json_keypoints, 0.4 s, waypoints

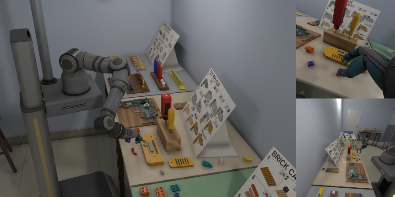R 236 -373 63, 18 41 -89, 95 -30 5, 21, tips 13 22 104, 20 56 105, 6 56 105. Base. Camera -127 -1506 901, 32 83 -46, 93 -37 -1
{"arm": {"points": [214.1, -422.5, 169.9, 216.0, -367.2, 61.4, 255.4, -379.7, 63.6], "thumb": [13.0, 21.9, 103.9], "index": [20.0, 55.8, 105.1], "middle": [5.6, 56.1, 104.8]}, "base": [0.0, 0.0, 0.000]}

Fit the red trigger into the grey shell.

{"arm": {"points": [233.0, -394.5, 180.7, 217.1, -377.0, 61.2, 258.0, -371.4, 63.8], "thumb": [13.1, 22.5, 104.8], "index": [20.0, 56.6, 105.2], "middle": [5.6, 56.0, 104.8]}}
